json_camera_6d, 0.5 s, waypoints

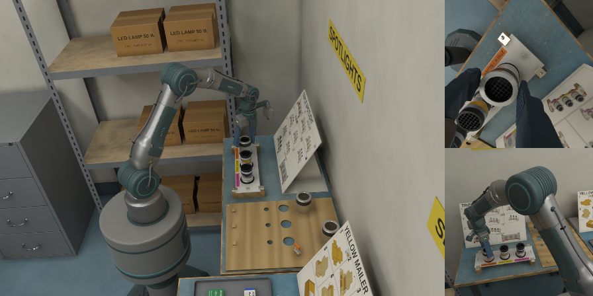R 134 -36 1851, 10 80 59, 91 -31 28, 67. Base. Camera 1183, -10 -80 -60
{"arm": {"position": [0.134, -0.036, 1.851], "rotation": [-0.407, -0.505, 0.761, 0.908, -0.315, 0.277], "gripper": 0.067}, "base": [0.000, 0.000, 0.000]}

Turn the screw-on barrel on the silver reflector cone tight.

{"arm": {"position": [0.106, -0.045, 1.868], "rotation": [-0.994, 0.061, 0.087, 0.034, -0.598, 0.800], "gripper": 0.067}, "base": [0.000, -0.001, 0.000]}
